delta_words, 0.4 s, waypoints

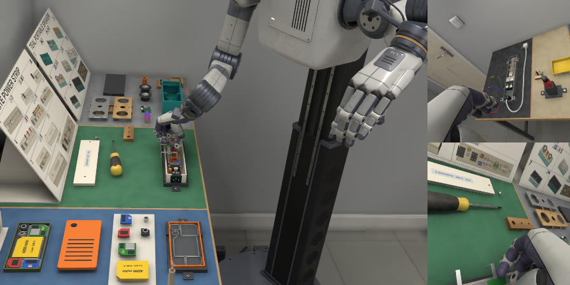R -62 791 1357, 0 100 0, -83 0 56, 5, tips 17 30 106, 19 56 108, 7 44 68, -10 41 61, -21 40 56. L 284 380 772, 0 100 0, 78 0 62, 96, tips 15 12 123, 21 -106 124, 4 -106 125, -13 -107 122, -28 -104 102. Base. Camera 846, 5 49 87, 100 -10 0

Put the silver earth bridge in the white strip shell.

R right 18 away 25 tipaway 0 close 1t500501500i501499500m500500500r500500500l500500500 L right 0 B500500500
